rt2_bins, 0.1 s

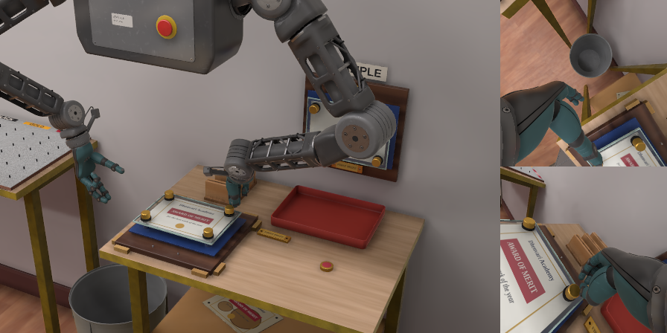R 168 -90 73, 0 -1 -100, 89 45 0, 7, tips 15 48 117, 24 70 125, 6 70 125, -10 40 66. L 90 240 94, 0 -87 -50, 0 -50 87, 96, tips 15 12 123, 24 -106 124, 6 -106 125, -10 -41 66. Base. Camera -1231 -764 1025, 80 36 -47, 42 -91 1

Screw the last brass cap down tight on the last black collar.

0 124 129 128 129 128 132 188 128 124 129 128 127 128 128 127 128 128 128 128 128 128 128 128 128 128 0 128 128 128 128 128 128 128 128 128 128 128 128 128 128 128
